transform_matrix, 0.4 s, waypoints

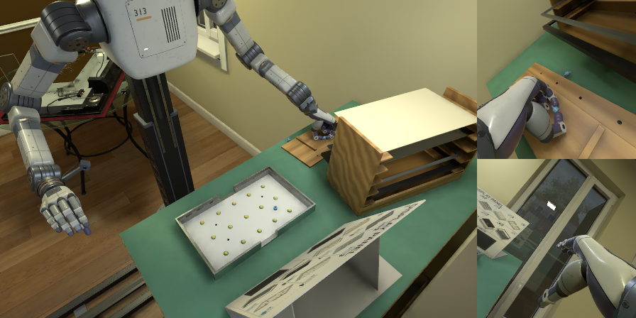R 418 -420 172, 82 7 -57, 57 5 82, 96, tips 15 -12 123, 21 106 124, 4 106 125, -13 107 122, -28 104 102. L 456 445 5, 21 -11 -97, -47 -88 0, 5, tips 18 -30 106, 19 -55 108, 7 -44 68, -10 -42 60, -22 -40 55. Base. Camera 993 -363 763, -60 43 -68, 62 79 -5
right matrix: -0.086 0.569 0.818 0.418 0.996 0.050 0.070 -0.420 -0.001 0.821 -0.572 0.172; gripper: 0.096; thumb: 0.015 -0.012 0.123; index: 0.021 0.106 0.124; middle: 0.004 0.106 0.125; ring: -0.013 0.107 0.122; little: -0.028 0.104 0.102
left matrix: 0.854 -0.474 0.214 0.456 -0.460 -0.881 -0.115 0.445 0.242 0.000 -0.970 0.005; gripper: 0.005; thumb: 0.018 -0.030 0.106; index: 0.019 -0.055 0.108; middle: 0.007 -0.044 0.068; ring: -0.010 -0.042 0.060; little: -0.022 -0.040 0.055
base: 0.000 0.000 0.000

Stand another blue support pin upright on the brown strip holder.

right matrix: -0.086 0.569 0.818 0.418 0.996 0.050 0.070 -0.420 -0.001 0.820 -0.572 0.172
left matrix: 0.855 -0.474 0.213 0.456 -0.459 -0.881 -0.115 0.445 0.242 0.000 -0.970 0.005; gripper: 0.019; thumb: 0.017 -0.023 0.106; index: 0.017 -0.069 0.108; middle: 0.007 -0.044 0.072; ring: -0.010 -0.042 0.062; little: -0.022 -0.040 0.057
